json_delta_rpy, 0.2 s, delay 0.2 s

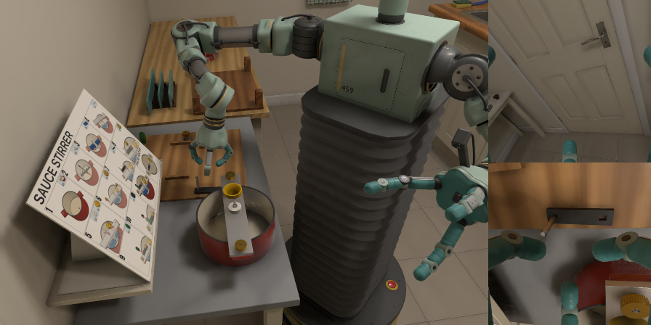R 395 -311 112, 17 -10 -98, -18 98 -13, 47, tips 0 -32 133, 28 16 132, -27 15 133. L 517 286 395, 94 -34 -7, -33 -94 7, 142, tips 0 82 147, 71 -41 147, -71 -41 147. Base. Camera 926 350 788, -57 -54 -62, -67 74 -3

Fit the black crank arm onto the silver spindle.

{"right": {"position": {"x": 0.4, "y": -0.1, "z": -17.7}, "rotation": {"roll": 1.3, "pitch": 2.1, "yaw": 0.5}, "grip": 0.34}, "left": {"position": {"x": 0.3, "y": -0.2, "z": -0.1}}}
